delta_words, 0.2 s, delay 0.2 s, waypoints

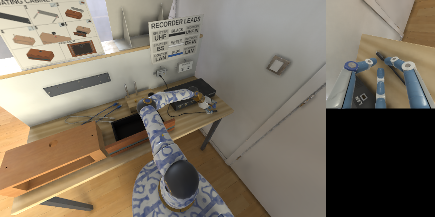R 358 701 621, 70 71 9, -70 71 -10, 21, tips 0 -19 146, 17 10 147, -16 9 147. Base. Camera 1523, 0 75 66, 100 0 0

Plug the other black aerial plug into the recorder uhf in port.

R right 8 down 5 away 1 tipaway 0 open 1t500500500i499499500m500500500
